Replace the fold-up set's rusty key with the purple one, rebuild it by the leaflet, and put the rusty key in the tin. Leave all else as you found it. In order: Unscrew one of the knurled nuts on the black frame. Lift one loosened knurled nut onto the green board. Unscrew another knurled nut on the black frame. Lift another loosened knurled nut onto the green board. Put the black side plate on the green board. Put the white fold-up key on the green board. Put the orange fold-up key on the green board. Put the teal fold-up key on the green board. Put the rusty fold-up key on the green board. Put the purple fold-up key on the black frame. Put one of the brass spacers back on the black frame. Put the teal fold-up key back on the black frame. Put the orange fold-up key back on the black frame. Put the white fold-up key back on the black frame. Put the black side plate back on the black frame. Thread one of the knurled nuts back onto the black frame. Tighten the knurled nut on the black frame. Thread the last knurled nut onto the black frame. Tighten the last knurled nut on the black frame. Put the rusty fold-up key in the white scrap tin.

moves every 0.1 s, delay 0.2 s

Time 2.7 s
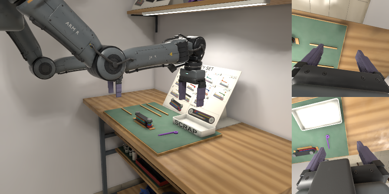C516 R541571478500600500551500414094e468524425 L454589571500600500449500586094e382542516

hold
B502497500
B507491500
B514482500
B521473500
B527465500
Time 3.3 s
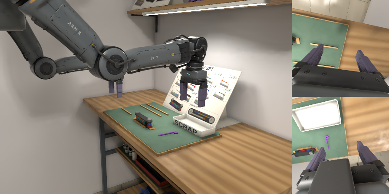C516 R547571476500600500551500414094e473524423 L460589569500600500449500586094e387542514

B532459499
B536454499
B539451500
B540450500
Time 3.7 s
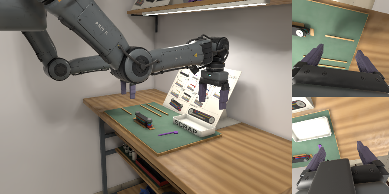C516 R567571468500600500551500414094e493524415 L480589561500600500449500586094e408542506

B539450499
B537452499
B535456500
B531461500
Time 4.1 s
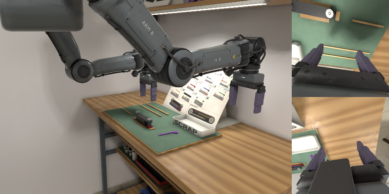C516 R596571456500600500551500414094e520524405 L509589549500600500449500586094e434542496

B526467500
B520475500
B513483500
B506492500
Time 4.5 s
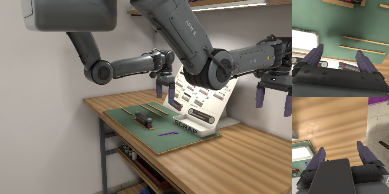C516 R612571450500600500551500414094e538524398 L525589543500600500449500586094e452542489

hold
hold
hold
hold
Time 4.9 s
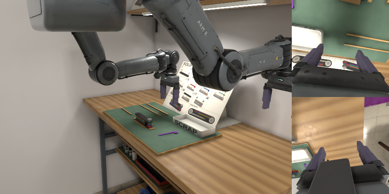C516 R613571449500600500551500414094e540524397 L526589543500600500449500586094e455542488

hold
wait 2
R500497500e500497500 L500497500e500497500
R500489500e500489500 L500489500e500489500
R500482500e500482500 L500482500e500482500
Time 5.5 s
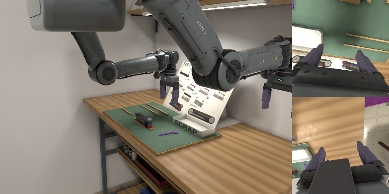C516 R613571449500600500551500414094e540524397 L526589543500600500449500586094e455541488

R501479500e500479500 L501480501e500479500
R500483500e500481500 L500483500e500481500
R500489500e500488500 L500489500e500488500
hold
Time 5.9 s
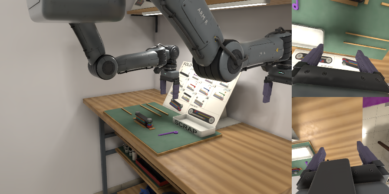C516 R614563449500600500551500414094e540515397 L527581543500600500449500586094e455533488

hold
L489509485500500500460
L481517473500504500460
L481516473500522500460
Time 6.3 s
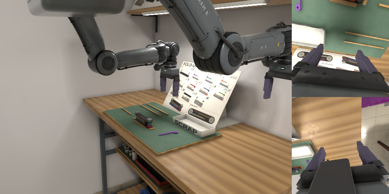C516 R614561449500600500551500414094e540514397 L526579542500600500449500586094e452533486

L488508482500541500460
L491505488500549500460
L490506487500550500474
L490506486500550500500
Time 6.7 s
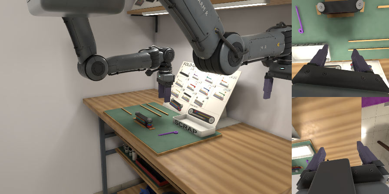C516 R613561449500600500551500414094e540514397 L519585532500600500489500599054e445536478

L491506486500550500500
L491505487500550500500
L490506487500550501500
L490506487500550501500
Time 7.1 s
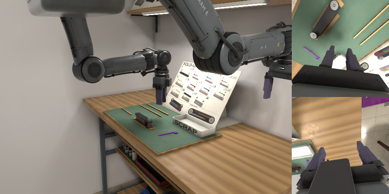C516 R613561449500600500551500414094e540514397 L515588526501600500562499578035e443537473

L490505486499550500500
L490505486499550500500
L491506486500551500500
L491506487500551500500
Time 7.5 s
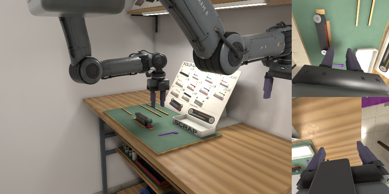C516 R613561449500600500551500414094e540514397 L510590520500600500599500513035e442538468

L491506487500550500500
R500500500 L491506487500550500500e496500492
L490505487500550501500e491500492
L490505486500550501500e489500492
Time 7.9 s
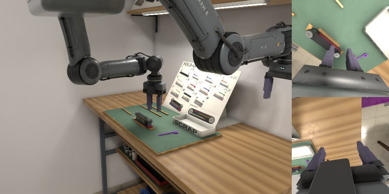C516 R614561449500600500551500414094e540514397 L506593514500600500579500439035e441538464

L491506487499547500500e490500494
L493504492499533500500e493500496
L497501496500516500500e496501498
L500501499500506500500
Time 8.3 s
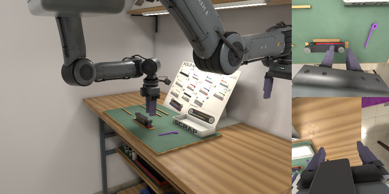C516 R613561449500600500551500414094e540514397 L502595508500600500519500402035e437538462

hold
L500500500
hold
hold
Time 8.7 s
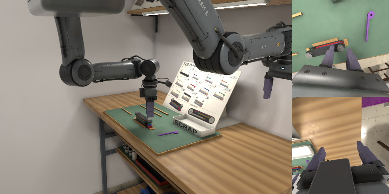C516 R613561449500600500551500414094e540514397 L502595508500600500510500400035e436538462

hold
L500507500
L500513499
L498513500
L499511500
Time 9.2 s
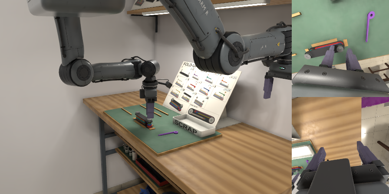C516 R613561449500600500551500414094e540514397 L502598508500600500510500400035e434538465

L500509500
L500507500
hold
hold
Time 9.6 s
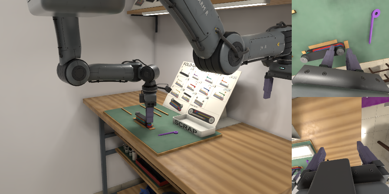C516 R613561449500600500551500414094e540514397 L501602508500600500510500400035e430538471

hold
L500500500
L500498500500500500465
L500497500
hold
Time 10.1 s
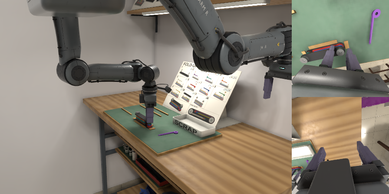C516 R613561449500600500551500414094e540514397 L501602508500600500510500401035e430538471

hold
L500500500
hold
hold
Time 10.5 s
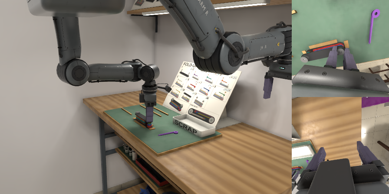C516 R613561449500600500551500414094e540514397 L501601508500600500510500401021e431538470

hold
L500500500500477500500
L500500500500455500500
L500500500500447500500
L500500500500446500500
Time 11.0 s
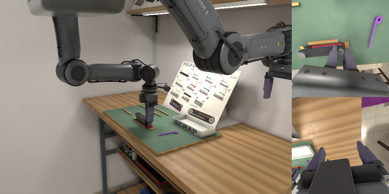C516 R613561449500600500551500414094e540514397 L501601508500600500542500409021e429538468

L500500500500447500500
L500500500500447500500
L500500500500447500500
L499500500500447500500
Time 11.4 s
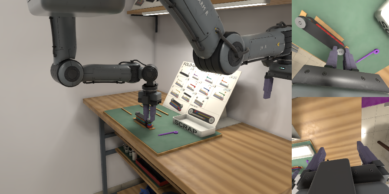C516 R613561449500600500551500414094e540514397 L502601508500600500598500480021e425538466

L499500500500447500500
L499500500500448500500
L499500500500447500500
L499500500500447500500
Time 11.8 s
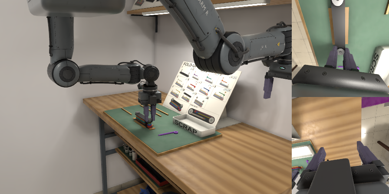C516 R614561449500600500551500414094e540514397 L502601508500600500587500549021e423538464

L499500500500447500500
L499500500500447501500
L499500500499447501500
L499500500500447500500
